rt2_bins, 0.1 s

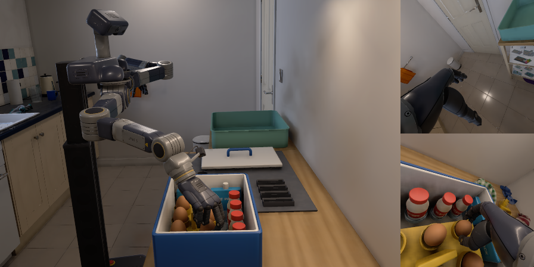R 333 -797 124, 0 0 -100, 65 -76 0, 35, tips 14 20 124, 24 71 126, 6 69 125, -10 43 56, -22 42 51. L 162 627 273, 0 0 -100, -71 -71 0, 96, tips 15 12 123, 21 -106 124, 4 -106 125, -13 -107 122, -28 -104 102. Base. Camera 200 -1626 612, 14 95 -27, 99 -16 -4

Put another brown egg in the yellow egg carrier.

0 128 128 128 128 128 128 154 128 127 128 128 129 128 128 129 128 128 128 128 128 128 128 128 128 128 128 128 128 0 128 128 128 128 128 128 128 128 128 128 128 128 128 128 128 128 128 128
